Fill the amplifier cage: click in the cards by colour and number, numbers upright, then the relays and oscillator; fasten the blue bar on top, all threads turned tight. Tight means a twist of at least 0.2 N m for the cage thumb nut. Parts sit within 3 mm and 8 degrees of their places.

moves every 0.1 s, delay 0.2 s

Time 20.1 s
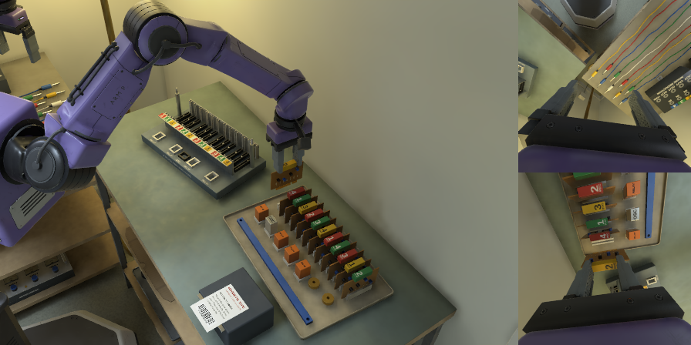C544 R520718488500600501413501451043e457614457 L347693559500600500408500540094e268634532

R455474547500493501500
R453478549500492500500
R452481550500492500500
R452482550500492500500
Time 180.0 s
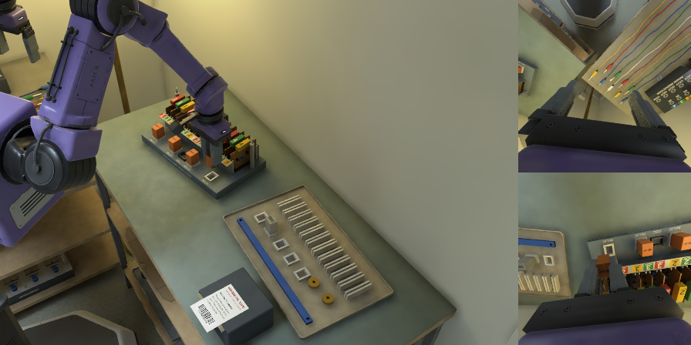C544 R475734502500600500430500571021e440611468 L347693560500600500408500540094e268634532

R499504501
hold
hold
R500500500
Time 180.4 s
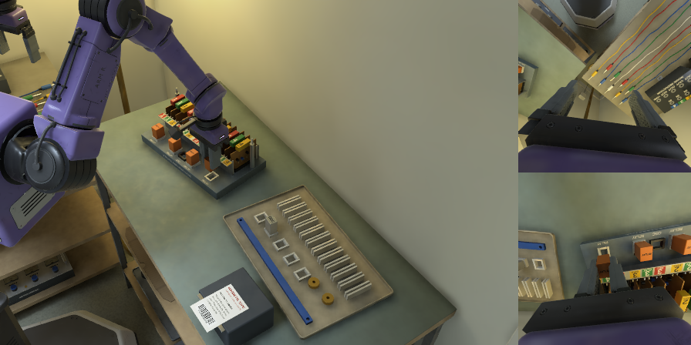C544 R474737503499600500430499571021e441613469 L347693559500600500408500540094e268634532

R500503499
R500508499
R499513499
R499514499
R499513500
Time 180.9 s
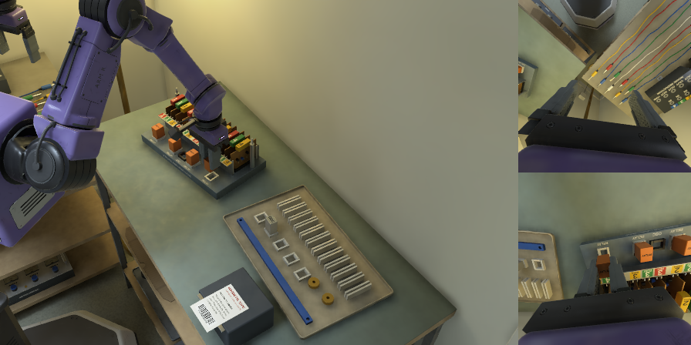C544 R474738503500600500430500571021e442614470 L347693559500600500408500540094e268634532

R500512500
R500511500
R500513499
R500515500
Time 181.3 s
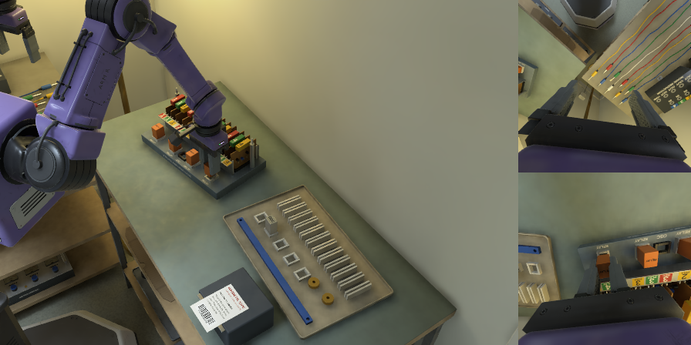C544 R474742503500600500430500571021e443616472 L347693559500600500408500540094e268634532

R500517500
R500517500
hold
R500510500
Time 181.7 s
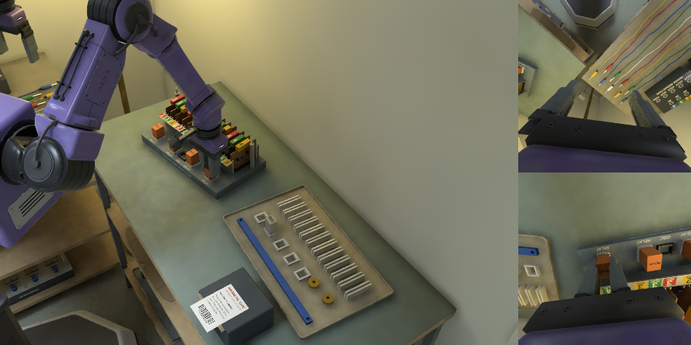C544 R474744503500600500430500571021e444617473 L347693559500600500408500540094e268634532

R500502500
R500498500
R500498500500500500500
hold
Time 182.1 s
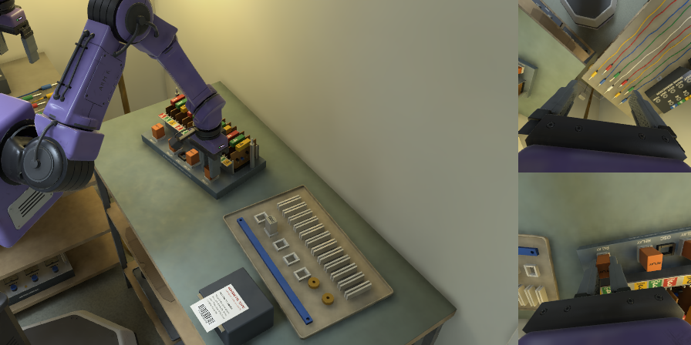C544 R474744503500600500430500571021e444617472 L347693559500600500408500540094e268634532

hold
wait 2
R500500500
hold
hold
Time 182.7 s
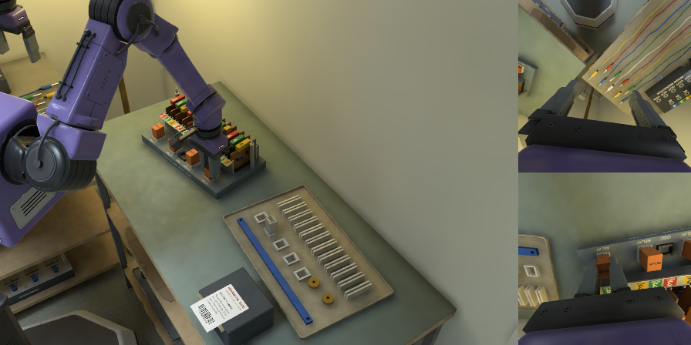C544 R474744503500600500430500571021e444617472 L348693559500600500408500540094e268634532

hold
R500500500500500500510
R500500500500500500508
hold
hold
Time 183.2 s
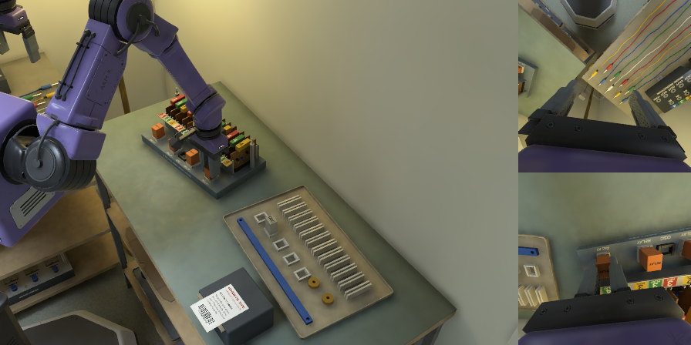C544 R474744503500600500430500571031e444617472 L347693559500600500408500540094e268634532

R500496500
R499486500
R501472499500497500500
R503457496500491500500
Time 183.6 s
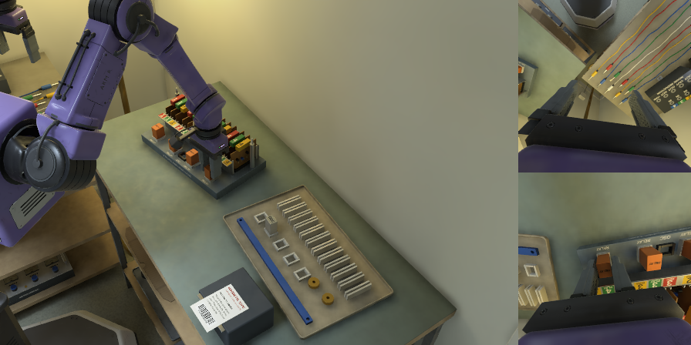C544 R474743503500600500430500571029e443616472 L347693559500600500408500540094e268634532

R509451490500483500500
R518456479500474500500
R528469469500467500503
R538487460500459500500
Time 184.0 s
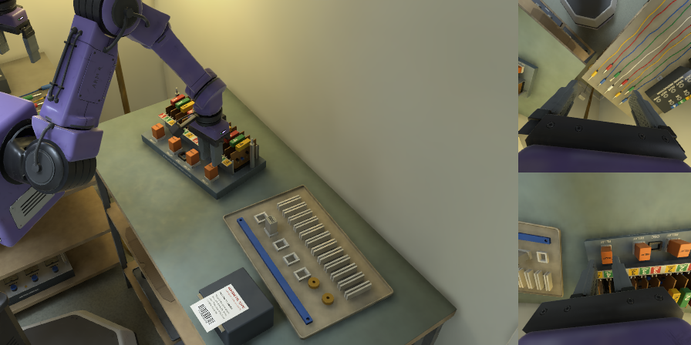C544 R476729500500600500420500560029e441608463 L347693560500600500408500540094e268634532

R543502454499454500500
R545512451499451500500
R546516450499450500504
R546518449500451500500
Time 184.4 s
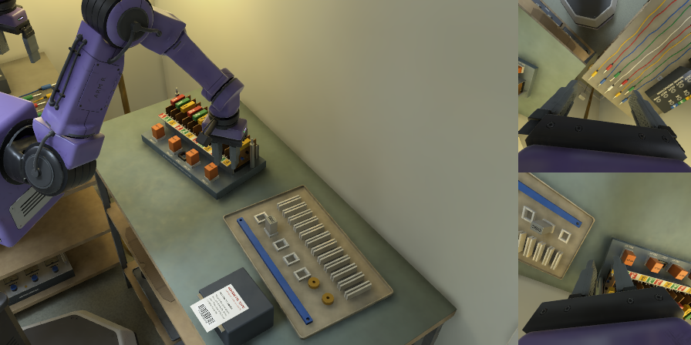C544 R489727487500600500401500517032e452607449 L347693559500600500408500540094e268634532

R546519449500455499500
R545519450500461499500
R541519455500470499500e525521470
R532519465499482499500e518517485
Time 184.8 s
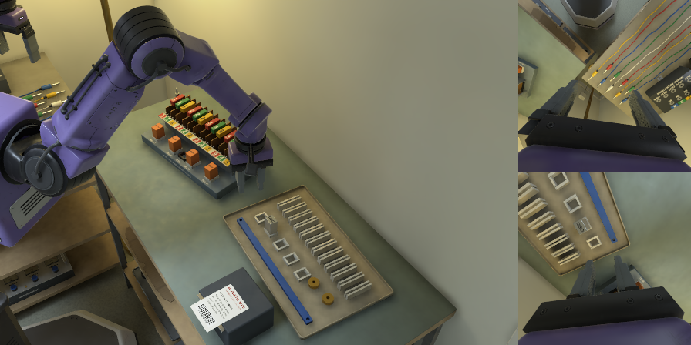C544 R502731473499600501404499472036e462611437 L347693559500600500408500540094e268634532

R522516476e512512495
R512510487e507507499
R506504494e503503500
R502501497500500500500e501501501
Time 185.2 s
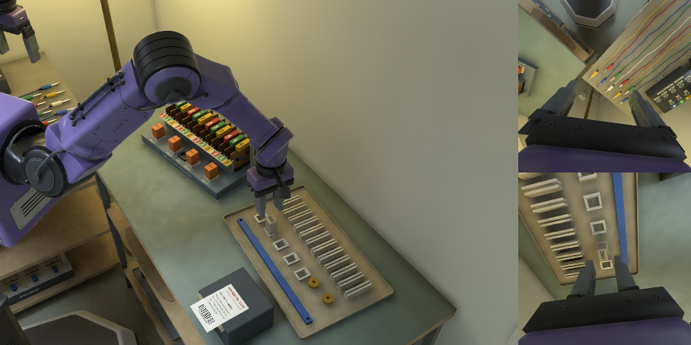C544 R512737463500600500412500452036e469617429 L348693559500600500408500540094e268634532

Re500500501
hold
hold
R499509501
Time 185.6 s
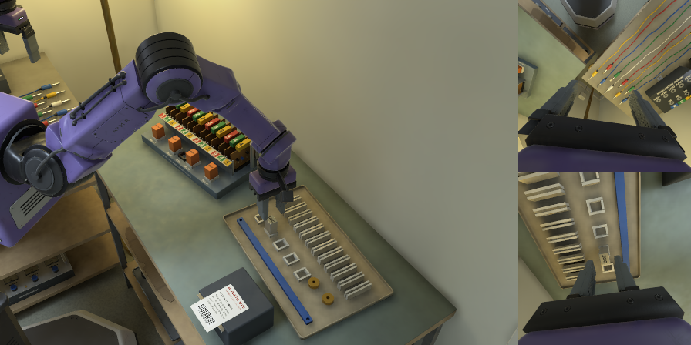C544 R513738462500600500412500452036e470618429 L347693559500600500408500540094e268634532

R498516501
R498522500
R500522500
R500521500
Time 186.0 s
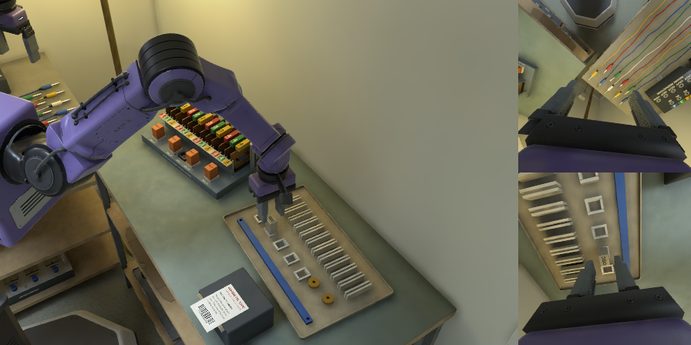C544 R512741462500600500412500452036e472620431 L347693559500600500408500540094e268634532

R500518500
R499513500
hold
hold
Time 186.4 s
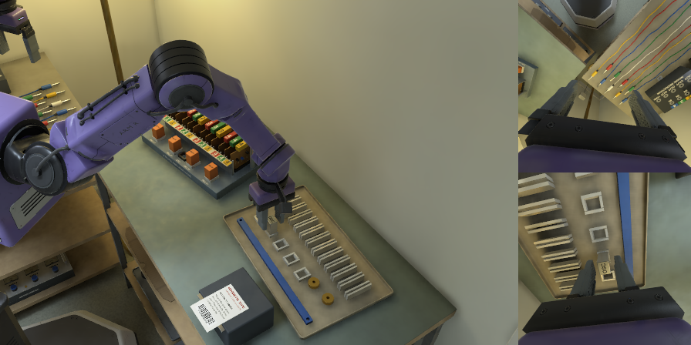C544 R512748462500600500412500452036e474624433 L347693559500600500408500540094e268634532

R500500500500500500472
R500500500
hold
hold
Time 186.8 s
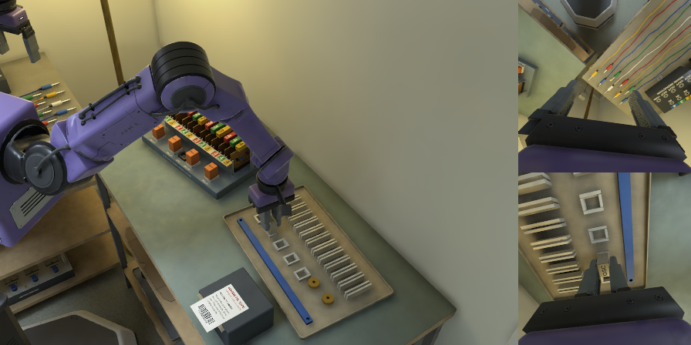C544 R512748462500600500412500452019e475624433 L347693559500600500408500540094e268634532

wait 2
R500490500
R500478501
R497461503
R493449507e472468495
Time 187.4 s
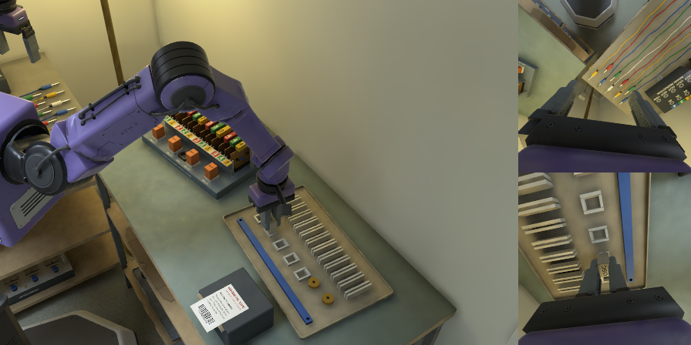C544 R512746462500600500412500452019e474623432 L348693559500600500408500540094e268634532

R483444517500498500500e465464502
R474446527500496500500e460465513
R463458539500494500500e461470523
R456472547499493500500
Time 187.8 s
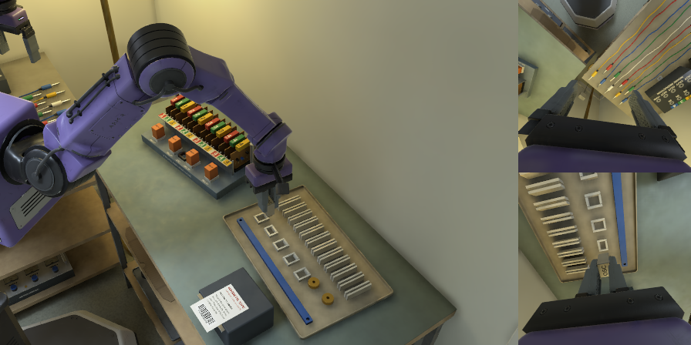C544 R508730466500600500413500451019e464612432 L347693559500600500408500540094e268634532

R451487552500492501500
R449498554500491501500
R448504554500491501500
R448506555500491500500
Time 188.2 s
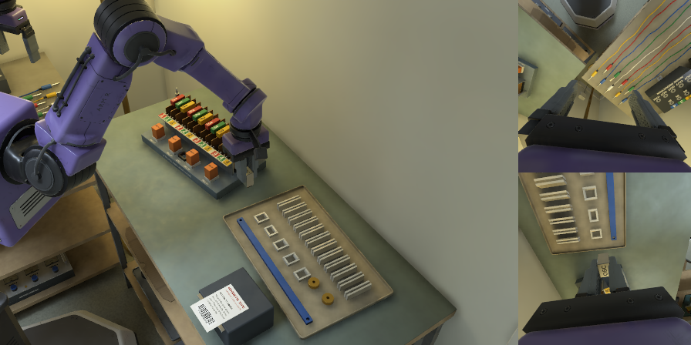C544 R494723481500600500417500444019e454606441 L347693560500600500408500540094e268634532

R448507555500491500500
R447507555501491501500
R448507555501492501500
R448507555501493501500
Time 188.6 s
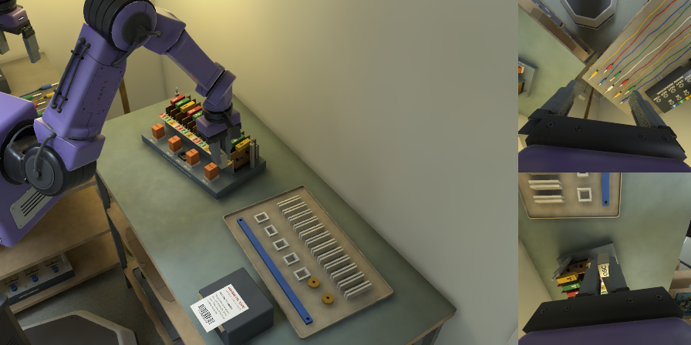C544 R478725498501600499423500436019e448606453 L347693559500600500408500540094e268634532

R450507554501494501500
R452508551501495500500
R460509542
R470511531
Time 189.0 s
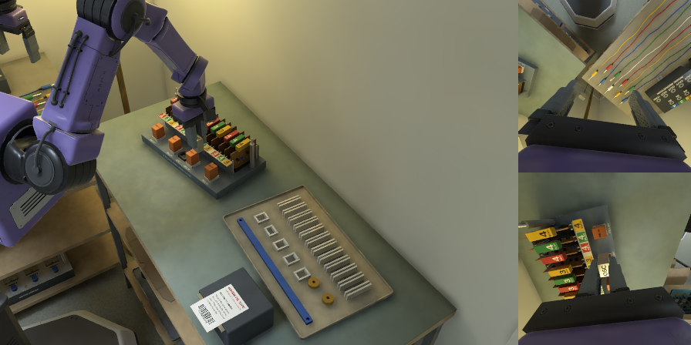C544 R462727515500600499428500431019e442609464 L347693559500600500408500540094e268634532

R482509518
R491505509
R497502504500500501500
hold
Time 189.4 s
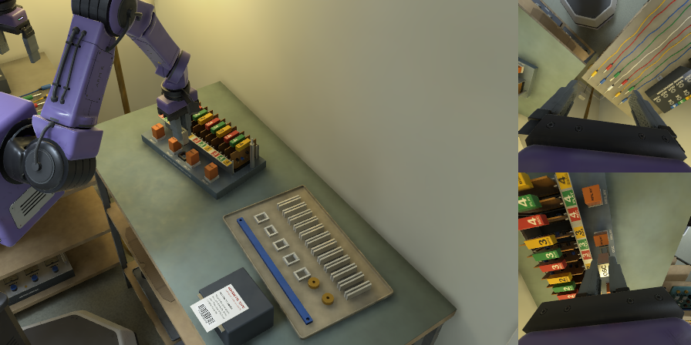C544 R454730523501600500429500430019e438612470 L347693560500600500408500540094e268634532

hold
hold
R500509499
R501519499
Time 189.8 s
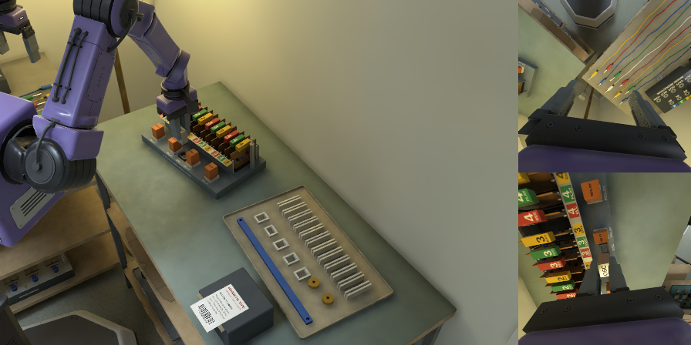C544 R454730523500600500429500430019e438612470 L347693559500600500408500540094e268634532

R501527499
R501528500501500500500
R500524500
R500520500
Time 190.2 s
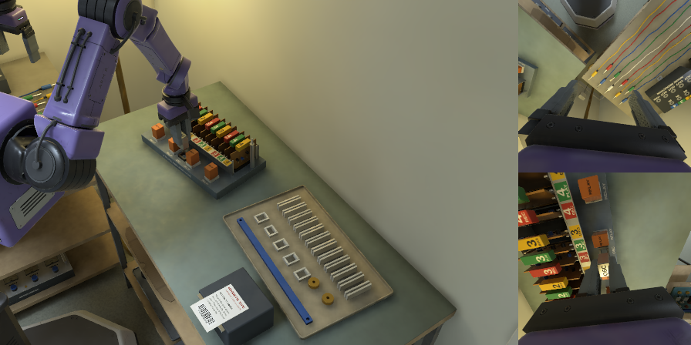C544 R454737523500600500429499430019e440616474 L347693559500600500408500540094e268634532

R500516500
R500515500
R500514500
R500516500
